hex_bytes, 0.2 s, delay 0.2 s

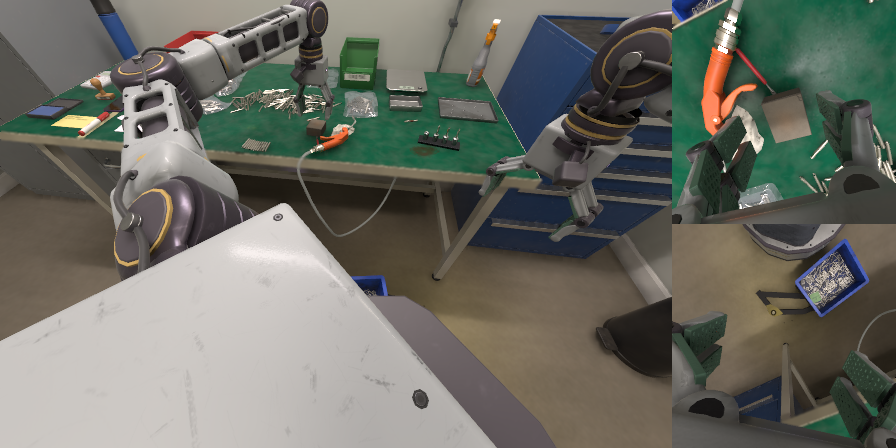R 320 317 285, 0 100 0, -60 0 80, 112. L -67 384 768, 0 100 1, -97 0 23, 76. Camera 465, 0 78 62, 100 0 0

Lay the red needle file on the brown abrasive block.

8008018008008008000027E48059008008008005FF
